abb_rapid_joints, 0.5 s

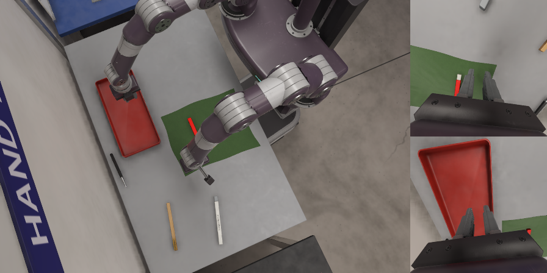R joints 2 57 15 73 0 34 -84, 540 -205 91, 1 0 -100, -99 15 0, 24. L joints -4 50 24 83 0 24 -94, 482 158 73, -1 0 -100, 99 -14 -1, 23. Torso joints 795. Base. Camera 554 353 1462, -11 -19 -98, -82 57 -1
T_ROB_R: MoveAbsJ [1.9,57.2,15.1,73.1,0.4,34.1,-83.8], vmax, fine, tool0;
T_ROB_R: g_MoveTo 24.0;
T_ROB_L: MoveAbsJ [-4.1,49.8,23.8,82.9,0.1,23.7,-94.3], vmax, fine, tool0;
T_ROB_L: g_MoveTo 23.0;
Set_torso [794.6];
Set_base [0.0,0.0,0.0];

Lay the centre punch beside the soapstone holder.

T_ROB_R: MoveAbsJ [2.1,56.6,15.5,73.8,0.5,33.6,-84.1], vmax, fine, tool0;
T_ROB_L: MoveAbsJ [-4.3,49.2,24.1,83.5,0.0,23.3,-94.0], vmax, fine, tool0;
Set_base [87.8,102.5,3.3];
